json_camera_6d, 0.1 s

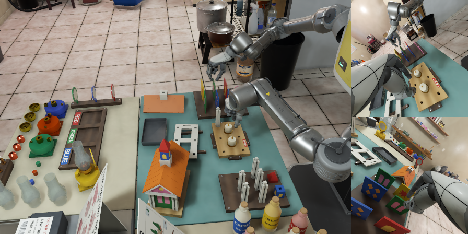R 200 -196 1601, -7 77 63, -100 -1 -9, 3, tips 16 37 134, 17 65 136, 6 47 81, -11 44 72. L 245 16 1275, 6 76 65, 8 64 -76, 15, tips 15 -28 134, 17 -72 135, 7 -47 80, -11 -44 71. Base. Camera 1008, -5 -77 -64
{"right": {"position": [0.200, -0.196, 1.601], "rotation": [0.063, 0.637, -0.768, -0.996, -0.012, -0.092], "gripper": 0.003, "thumb": [0.016, 0.037, 0.134], "index": [0.017, 0.065, 0.136], "middle": [0.006, 0.047, 0.081], "ring": [-0.011, 0.044, 0.072]}, "left": {"position": [0.245, 0.016, 1.275], "rotation": [0.995, -0.094, 0.025, 0.080, 0.642, -0.763], "gripper": 0.015, "thumb": [0.015, -0.028, 0.134], "index": [0.017, -0.072, 0.135], "middle": [0.007, -0.047, 0.080], "ring": [-0.011, -0.044, 0.071]}, "base": [0.000, 0.000, 0.000]}

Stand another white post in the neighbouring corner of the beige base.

{"right": {"position": [0.200, -0.196, 1.601], "rotation": [0.063, 0.638, -0.767, -0.996, -0.012, -0.092], "gripper": 0.004, "thumb": [0.017, 0.036, 0.134], "index": [0.017, 0.066, 0.136], "middle": [0.006, 0.047, 0.081], "ring": [-0.011, 0.044, 0.072]}, "left": {"position": [0.264, 0.051, 1.237], "rotation": [0.996, -0.090, 0.016, 0.070, 0.638, -0.767], "gripper": 0.016, "thumb": [0.015, -0.028, 0.134], "index": [0.016, -0.073, 0.136], "middle": [0.007, -0.047, 0.080], "ring": [-0.011, -0.044, 0.070]}, "base": [0.000, 0.000, 0.000]}
